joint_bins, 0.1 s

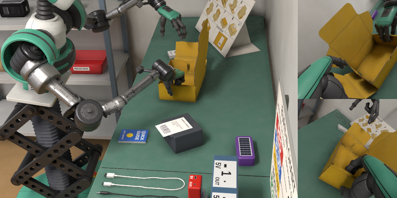R joints 59 25 -52 89 77 -62 -34, 532 39 56, 5 19 -98, 21 96 19, 24, tips 15 27 124, 23 66 125, 6 66 125, -10 40 66, -22 39 59. L joints 28 57 3 111 77 -78 -12, 517 316 180, 11 -8 -99, -83 53 -13, 96, tips 15 12 123, 23 -106 124, 6 -106 125, -10 -40 66, -22 -39 60. Torso joints 202. Base. Camera 708 -1508 982, -15 84 -53, 99 13 -8

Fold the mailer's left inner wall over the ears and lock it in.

128 128 128 128 128 128 128 63 128 128 128 128 128 128 128 128 128 128 128 128 128 128 128 130 127 128 120 135 127 115 255 128 123 128 129 132 128 128 130 128 128 128 128 128 128 128 128 128 128 128
